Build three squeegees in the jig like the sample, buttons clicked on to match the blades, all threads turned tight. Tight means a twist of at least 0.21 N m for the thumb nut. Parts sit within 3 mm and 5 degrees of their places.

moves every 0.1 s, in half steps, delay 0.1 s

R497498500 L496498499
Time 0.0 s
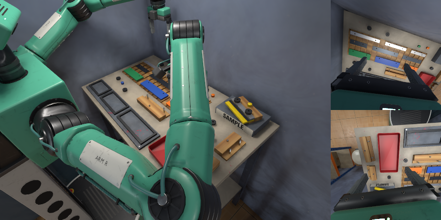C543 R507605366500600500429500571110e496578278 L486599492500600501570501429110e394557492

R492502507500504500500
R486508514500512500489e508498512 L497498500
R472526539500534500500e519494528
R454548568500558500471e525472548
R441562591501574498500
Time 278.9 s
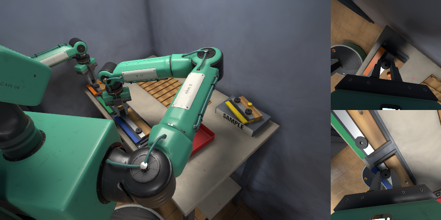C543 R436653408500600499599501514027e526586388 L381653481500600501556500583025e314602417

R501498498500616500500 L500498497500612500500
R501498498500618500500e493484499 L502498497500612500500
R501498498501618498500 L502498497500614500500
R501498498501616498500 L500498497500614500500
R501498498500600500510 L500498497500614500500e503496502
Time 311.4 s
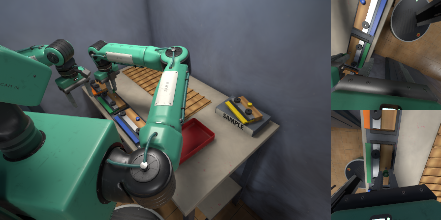C543 R420646444499600499561501579017e501587397 L402625404500600501439501421070e313590416

hold
R504498495 L504498498
R505498497 L505498497
hold
hold
L501498498
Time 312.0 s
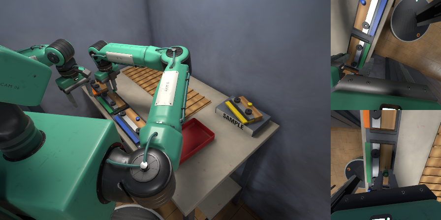C543 R420646443499600499561501579017e501587397 L403625404500600501439501421070e314590416

hold
R502498497
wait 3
R501506498
R501516498
R500522497
R500522497
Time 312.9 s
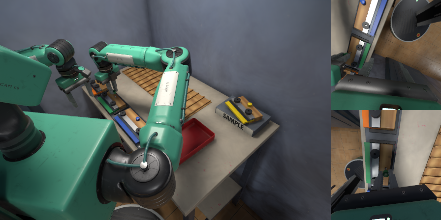C543 R421648443499600499561501579017e501589397 L403625404500600501439501421070e314590416

R501520498
R501516498
R501514498
R502514497
R502512497
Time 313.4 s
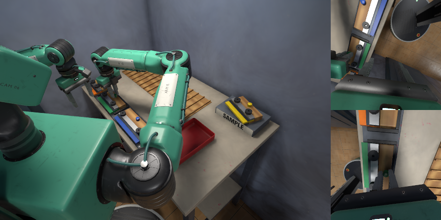C543 R420653444499600499561501579017e501592397 L403625404500600501439501421070e314590416

R501512498
R501514498
R501518498
R501522498
R502524497
